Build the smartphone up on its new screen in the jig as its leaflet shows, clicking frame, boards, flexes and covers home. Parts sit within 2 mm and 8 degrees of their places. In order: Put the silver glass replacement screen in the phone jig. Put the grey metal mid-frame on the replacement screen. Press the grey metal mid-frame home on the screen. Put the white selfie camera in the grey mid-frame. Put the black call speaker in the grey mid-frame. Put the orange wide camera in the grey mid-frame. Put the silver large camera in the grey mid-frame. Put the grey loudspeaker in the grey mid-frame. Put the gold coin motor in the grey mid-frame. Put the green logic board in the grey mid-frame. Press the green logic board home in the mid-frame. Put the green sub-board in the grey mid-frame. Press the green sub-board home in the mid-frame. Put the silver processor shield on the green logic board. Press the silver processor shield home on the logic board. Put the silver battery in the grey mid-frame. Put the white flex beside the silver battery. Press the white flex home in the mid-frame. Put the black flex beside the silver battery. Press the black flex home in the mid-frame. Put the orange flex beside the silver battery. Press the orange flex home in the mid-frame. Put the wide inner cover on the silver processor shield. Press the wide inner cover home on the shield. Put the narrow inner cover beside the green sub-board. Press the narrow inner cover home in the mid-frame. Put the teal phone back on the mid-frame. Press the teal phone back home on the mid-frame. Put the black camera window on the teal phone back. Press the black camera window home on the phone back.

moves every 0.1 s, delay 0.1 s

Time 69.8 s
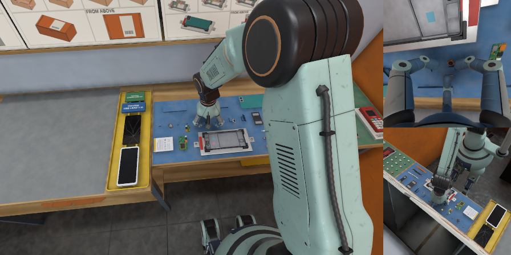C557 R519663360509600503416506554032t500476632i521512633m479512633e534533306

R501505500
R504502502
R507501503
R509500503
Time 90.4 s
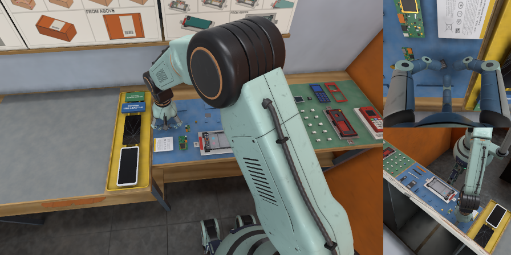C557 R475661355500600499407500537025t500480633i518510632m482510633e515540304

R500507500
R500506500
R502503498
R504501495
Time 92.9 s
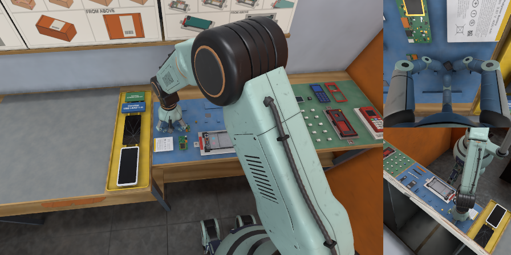C557 R480665355500600499409501542025t500480633i518510632m482510633e517541306

hold
hold
hold
Rt500506500i496498500m504498500
hold
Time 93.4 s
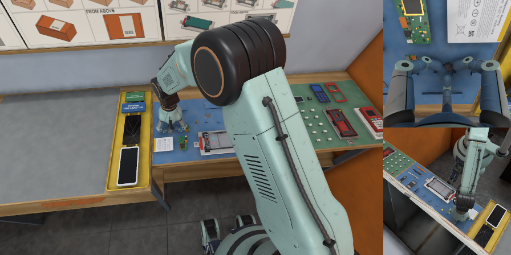C557 R480666355500600499409500542025t500480633i518510632m482510633e517541306

Ri496498500m504498500
Rt500504500i496498500m504497500
Rt500504500i496498500m504497500
Rt500500499i498499499m502499498
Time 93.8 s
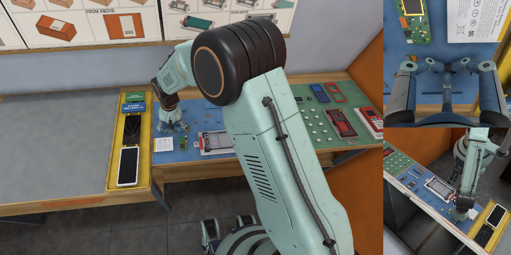C557 R480666355500600499409500542015t500485633i514508633m486508633e517541306

Rt500501497i496498496m504498496
Ri496498496
hold
Rt500502499i496498498m504498498
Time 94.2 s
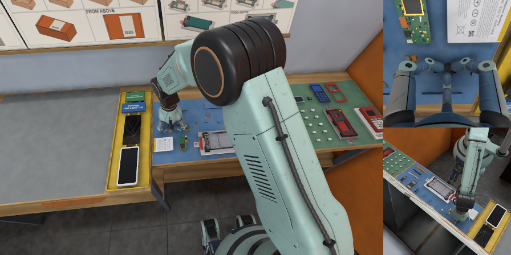C557 R480666355500600499409500542016t500485632i514508632m486508633e517541306

hold
hold
R501495499500499500500
R505490498500497500500
R516485496500491500500
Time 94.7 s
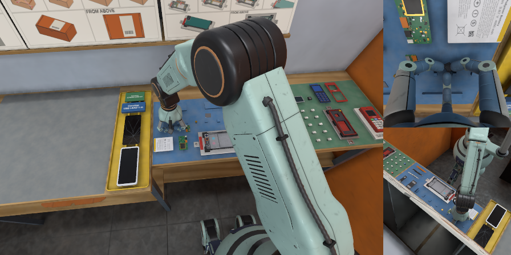C557 R480665355500600499409500541016t500485632i514508633m486508633e517541305

R527483492500485500500
R537486489500483500500
R544492487500482500500
R547497487500482499500
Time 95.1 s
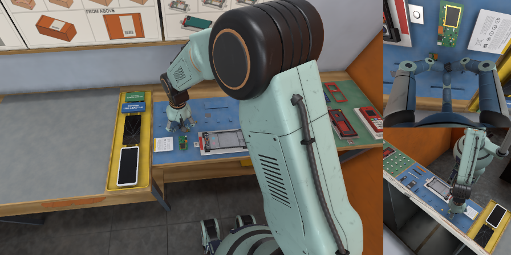C557 R488659353500600499404500527016t500485632i514508633m486508633e524533302

R548499486500482499500
R547500486499482500500
R547500486499482500500
R548500486500482499500
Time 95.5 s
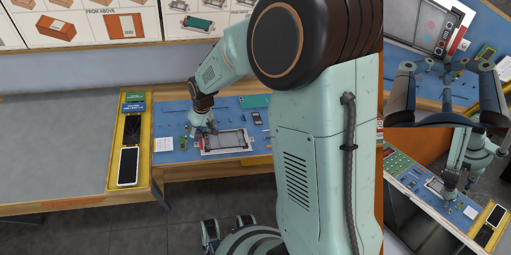C557 R511658346499600499400499497016t500485632i514508633m486508633e534526298

R548500486500481499500
R547500486500482499500
R547500486500482499500
R546501487500482499500
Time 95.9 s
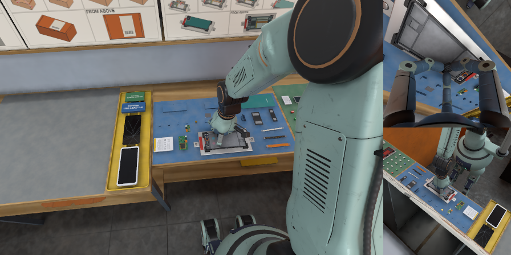C557 R532658340499600499405499470016t500485632i514508633m486508633e543521295

R543501488500482499500
R532503491500485499500
R520504494500488499500
R509503497499493499500
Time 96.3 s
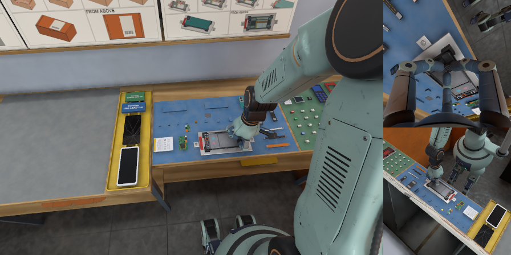C557 R550658335500600499415499447016t500485632i514508633m486508633e551519293

hold
R500500500
hold
hold
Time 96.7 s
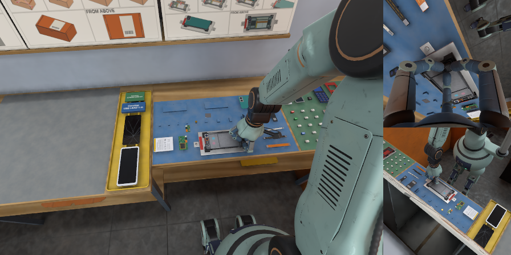C557 R552659334500600499419499442016t500485632i514508633m486508633e552519293

R500501500
R499503501500499500500
R499503501
R500503500
hold
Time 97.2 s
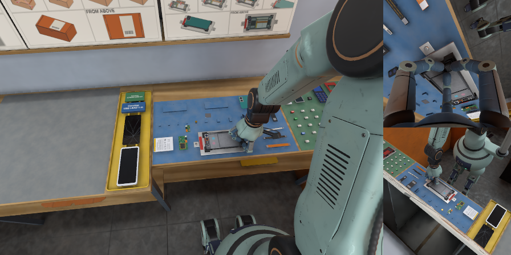C557 R552660334501600498419499441016t500485632i514508633m486508633e552520294

hold
Rt500501500i497498498m503499498
Ri499499499m501500499
Rt500499500i501501500m499501500
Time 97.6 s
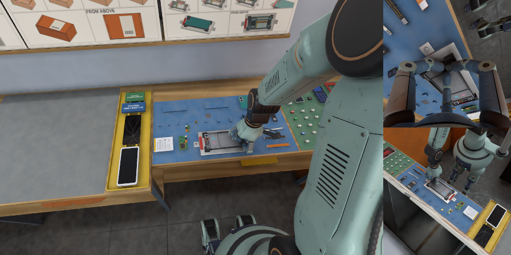C557 R552660334501600499419500441016t500485632i514508632m486508633e552520295

Rt500498500i502501500m498501500
hold
hold
hold
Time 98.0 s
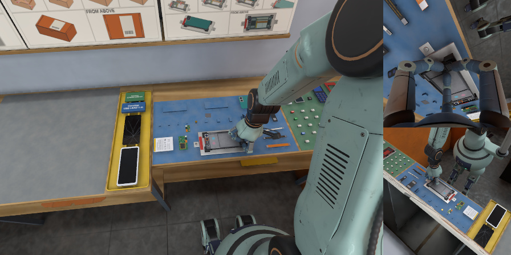C557 R552660334501600499419500441018t500484632i515508632m485508633e552520295

Rt500499500
hold
R500498500t500499500i501501501
R500495500
R500491500
R500489500
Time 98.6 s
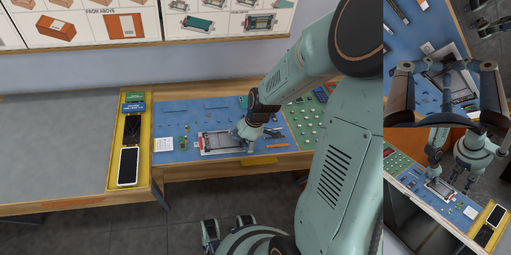C557 R552659334501600499419500441020t500482632i516509633m484509633e552520294

R500491500
R500494500
hold
hold
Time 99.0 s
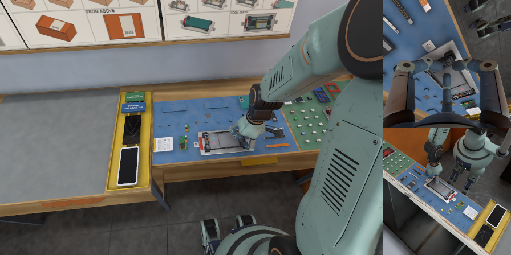C557 R552655334501600499419500441020t500482632i516509633m484509633e552518291

hold
R494500504t500502499i497498498m504498498
R486500508t500508496i488493492m512494492
R476500515t500503499i494497497m506497497
R467500520500500501500t500509495i487493491m512493491
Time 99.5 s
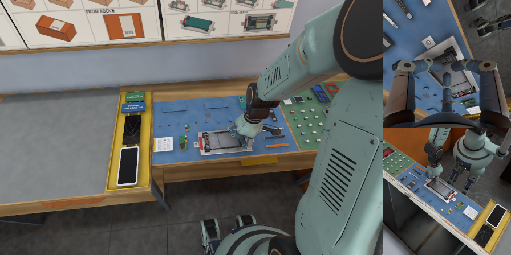C557 R549655336501600499419500441013t500485631i513507631m488507631e550518291

R460499523t500500501i500500501m500500501
R458500524t500497503i505503505m494504505
R459500525
R458500525
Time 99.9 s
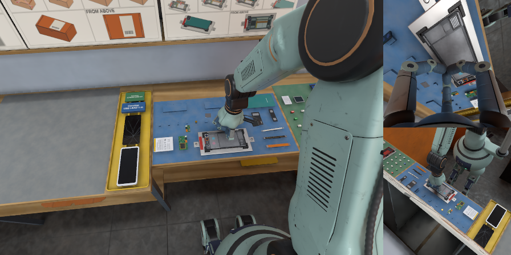C557 R533655345500600498419499441004t500488630i508505629m492504629e544522296

R458499524i502501501
R459500524
R464501522
R470503518
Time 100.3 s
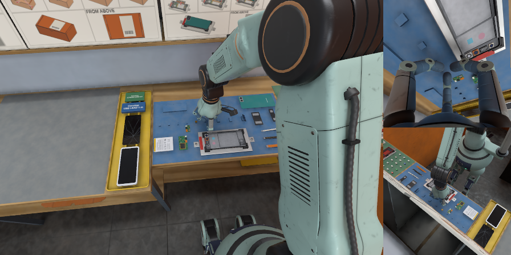C557 R515655356500600498419499441014t500485632i513507633m487508632e536528302

R480505512501500501500
R490507506
R497505502
hold
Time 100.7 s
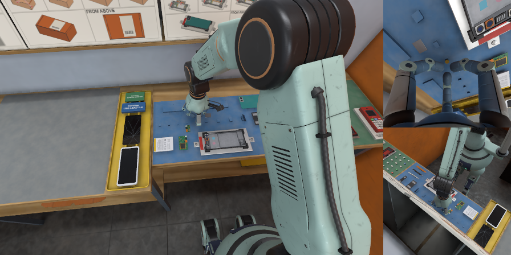C557 R506657361500600499419499441014t500485632i513507632m487508632e531533305

hold
hold
R500504500
R500508500
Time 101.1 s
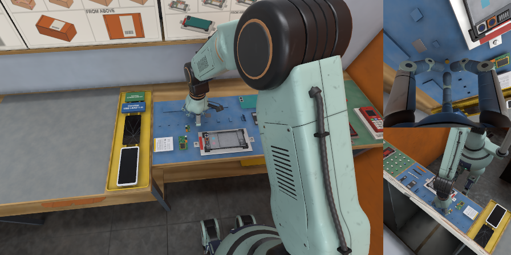C557 R506658362500600499419499441014t500485632i513507632m487508632e531533305

R500510501
R500510501
R500508500
R500506500
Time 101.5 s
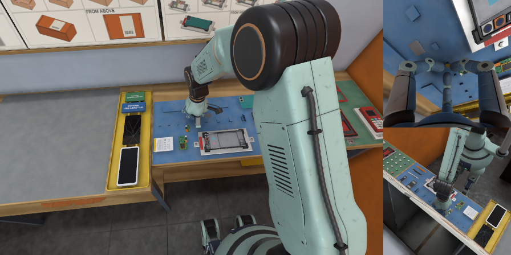C557 R506662362500600499419499441014t500485632i513507633m487508632e530536307

R500504500
R500503500
hold
hold
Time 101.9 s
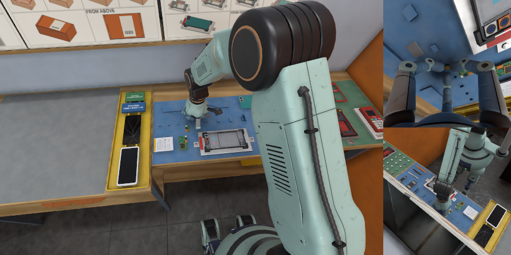C557 R506664362500600499419499441014t500485632i513507633m487508632e530537308

hold
Rt500505500i496498500m504498500
hold
Rt500505500i496498500m504497500
Rt500504500i496497500m504497500
Rt500504500i496497500m504497500
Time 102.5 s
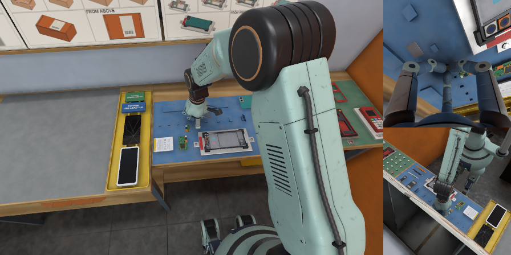C557 R506664362500600499419499441006t500490632i509506633m490506633e530537308

Rt500500499i499499499m501499499
R500501500t500502498i496498496m504498496
Rt500502497
hold
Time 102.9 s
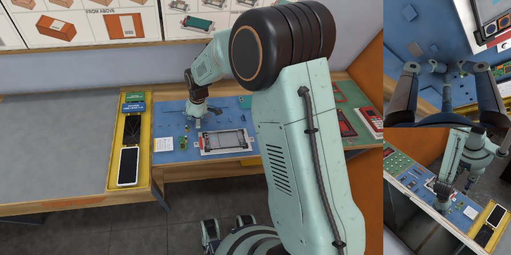C557 R506664362500600499419499441004t500491633i509505634m491505634e530537308

hold
R502495499t500502499
R506490497
R515486492
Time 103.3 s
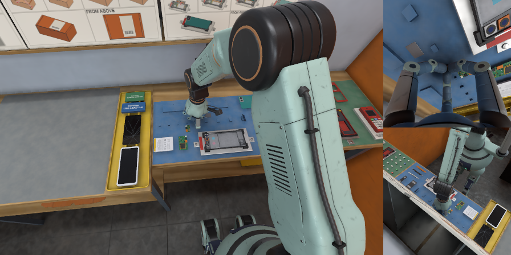C557 R506663361500600499419499441004t500490632i509505633m491505633e530536308

R525486486
R534490481
R540496479
R541499478
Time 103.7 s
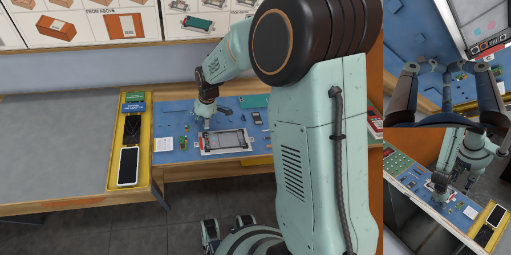C557 R516658356499600499419499441004t500490632i509505633m491505633e536529303

R541500478
R541500478
R542501477
R540501478
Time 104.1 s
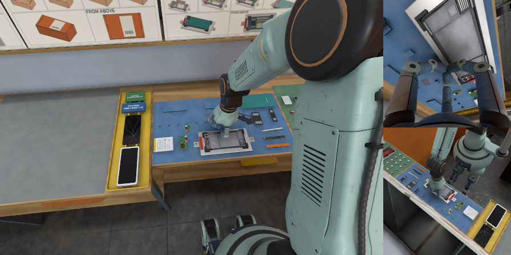C557 R534658347499600499419499441004t500490632i509505633m491505633e544523298

R537501480
R528503485
R517504491
R508503496
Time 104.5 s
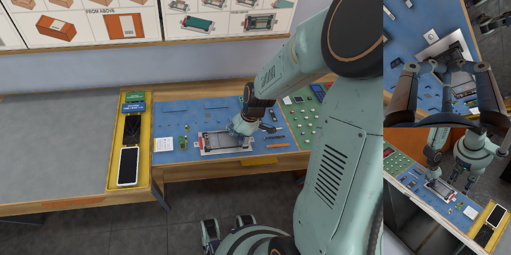C557 R549658339499600499419499441004t500490632i509505633m491505633e551520295

R503501499500500499500
R500500500
hold
hold
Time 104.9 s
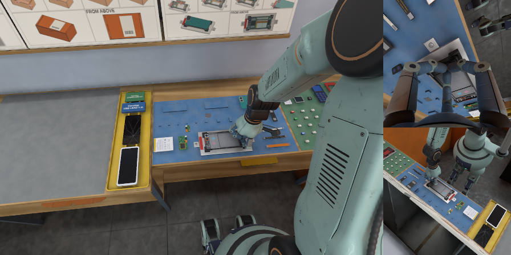C557 R551659337500600499419499441004t500490632i509505633m491505633e552520295

R500501500
R500503500
R500503500
R500503500
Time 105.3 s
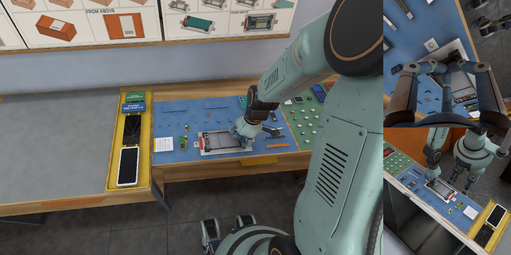C557 R551660337500600499419499441004t500490632i509505633m491505633e552521295

hold
hold
hold
R500500499
hold
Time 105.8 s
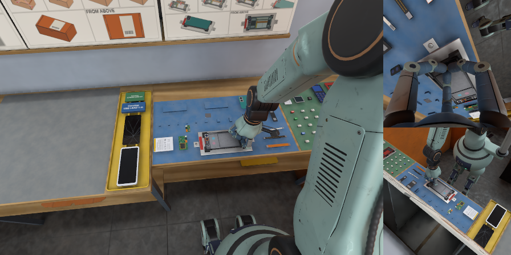C557 R551660337500600499419499441004t500490632i509505633m491505633e552521296

hold
hold
Rt500501499i498499498m502499499
Rt500499500i499500500m501500500
Rt500498500i502501500m498501500
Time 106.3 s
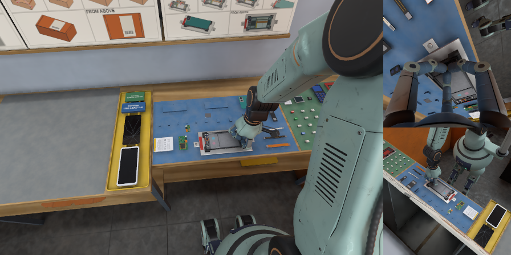C557 R551660337500600499419499441004t500490632i509505633m491505633e552521295

Rt500498500
hold
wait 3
R499499500
R499497500
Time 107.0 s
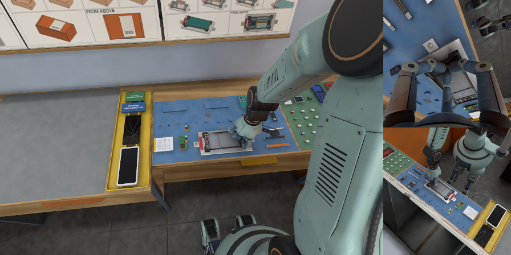C557 R551660337500600499419499441008t500488632i511506633m489506633e552521295

R500493500
R501489500
R500489500t500499500
R500493500
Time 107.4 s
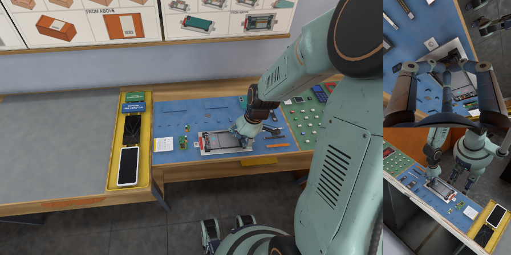C557 R551657337500600499419499441008t500488632i511506633m489506633e552519293

R500496500
hold
hold
hold
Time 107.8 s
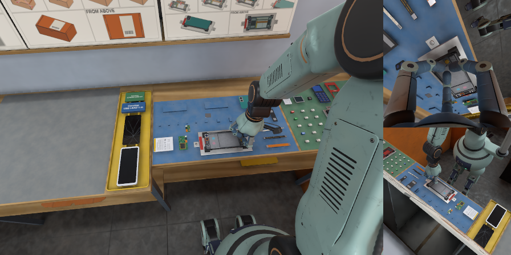C557 R551655337500600499419499441009t500487632i511506633m489506633e552518291

R500496499499503500500t500488501i510506500m490506500
R500491498499507500500t500480502i521512505m480512505
R500492496499511500500t500477509i528516514m472516514
R501495495499513499500t500476513
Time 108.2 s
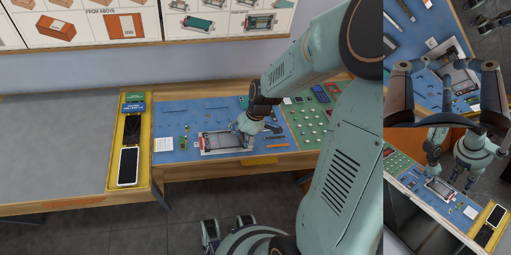C557 R551653336500600498415499447038t500473634i523513636m477513636e552517290

R501498495499513499500
R500499494499513500500
R501500494499514500500t500498501i501501500
R501500494499514500500
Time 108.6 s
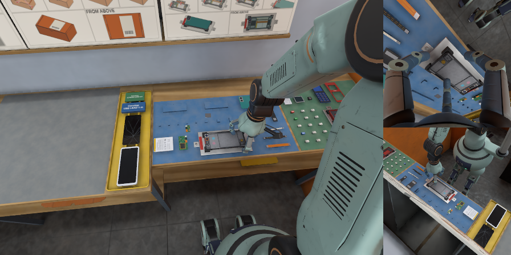C557 R552652334500600497406499465076t500454647i540523647m460523647e552516288

R501500494499513499500
R500500494499513499500
R500500494499514499500
R501500494499514500500
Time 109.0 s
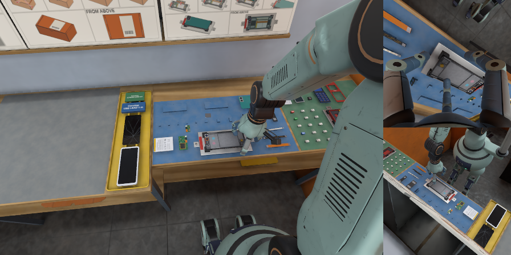C557 R552652331501600496401500485077t500454646i540523647m460523647e552516287

R501500494499513500500
R501500494499513499500
R501500494499514499500
R500500493499514499500
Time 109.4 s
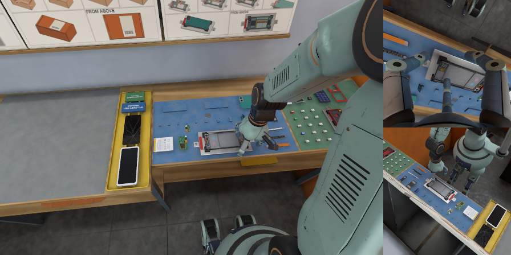C557 R552652329501600494400501505077t500454646i540523647m460523647e552515287

R501500493499513499500
R501500494499513499500
R501500495499513499500
R500500495499513499500
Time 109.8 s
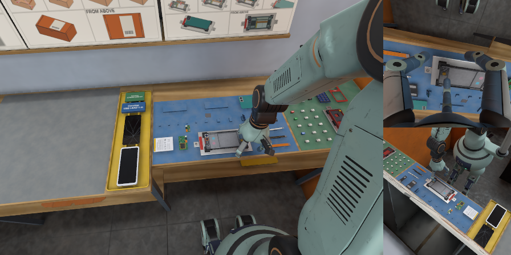C557 R553652326501600493403502523077t500454646i540523647m460523647e552514286

R500500496499511499500
R500500497500509499500
R500500499500505500500
hold
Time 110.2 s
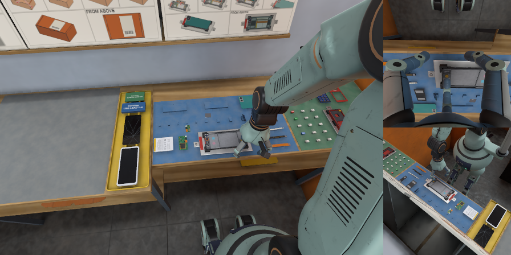C557 R553652324501600492408504540077t500454646i540523647m460523647e552514285

hold
hold
R500501500
R500503500
R500506500
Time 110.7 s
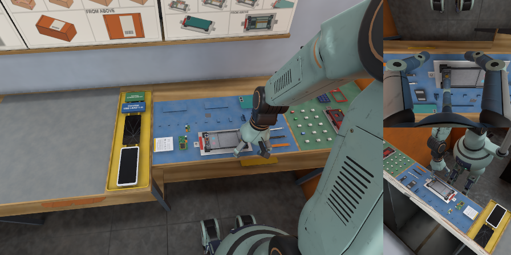C557 R553652324501600492408504540077t500454646i540523647m460523647e552514285

R500508499
R500507500
R500505500
R500504500
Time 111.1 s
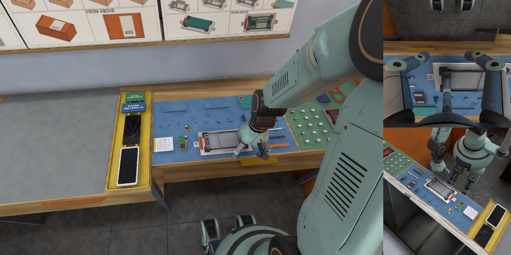C557 R553655324501600492408504540077t500454646i540523647m460523647e552516288

hold
hold
R501500499
R501500498
R500500498
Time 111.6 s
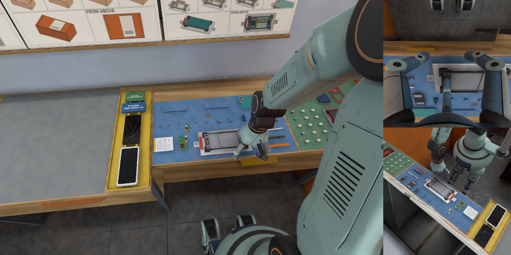C557 R553656324501600492408504540077t500454646i540523647m460523647e552516288

R500500498
hold
R500500499m501500500
hold
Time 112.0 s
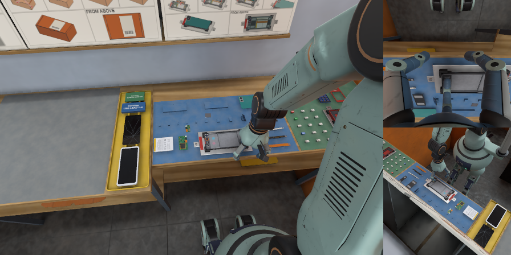C557 R553656323501600492408504540077t500454646i540523647m459523647e552516288

R500498499
R500496500
R500495500
R500494504
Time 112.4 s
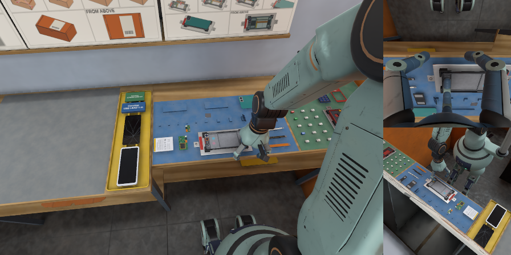C557 R553655323501600492408504540077t500454646i540523647m459523647e552515287

R498495519504500500500
R496498534507500501500
R497500526505500501500
hold
